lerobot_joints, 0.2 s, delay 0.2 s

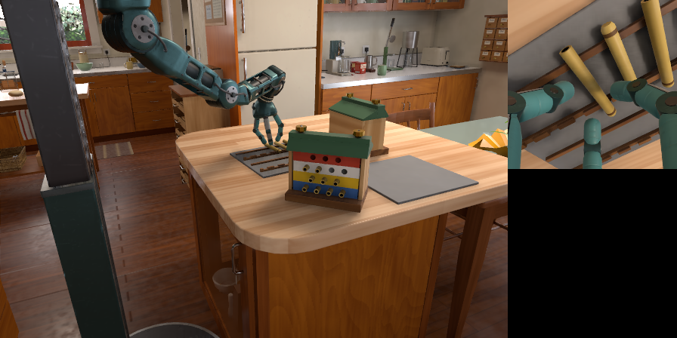R joints -25 49 53 28 -106 87, 564 242 965, 12 -18 -98, 56 -80 22, 41, tips 0 -29 152, 25 14 152, -25 14 152. Torso joints 745. Base. Camera -23 -971 1377, 36 86 -37, 92 -40 -3
{"j1.pos": -24.6, "j2.pos": 49.5, "j3.pos": 52.7, "j4.pos": 28.1, "j5.pos": -105.8, "j6.pos": 87.0, "grip.pos": 28, "thumb_x.pos": 0.0, "thumb_y.pos": -29.2, "thumb_z.pos": 152.5, "index_x.pos": 25.1, "index_y.pos": 14.5, "index_z.pos": 152.3, "middle_x.pos": -24.9, "middle_y.pos": 14.4, "middle_z.pos": 152.4, "t1.pos": 745.2, "forward.pos": 0.0, "left.pos": 0.0, "turn_left.pos": 0.0}

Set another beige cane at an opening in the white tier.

{"j1.pos": -24.7, "j2.pos": 49.2, "j3.pos": 53.3, "j4.pos": 28.0, "j5.pos": -106.1, "j6.pos": 87.0, "grip.pos": 29, "thumb_x.pos": 0.0, "thumb_y.pos": -30.2, "thumb_z.pos": 151.9, "index_x.pos": 25.7, "index_y.pos": 15.4, "index_z.pos": 152.3, "middle_x.pos": -25.9, "middle_y.pos": 14.5, "middle_z.pos": 152.4, "t1.pos": 745.2, "forward.pos": 0.0, "left.pos": 0.0, "turn_left.pos": 0.0}
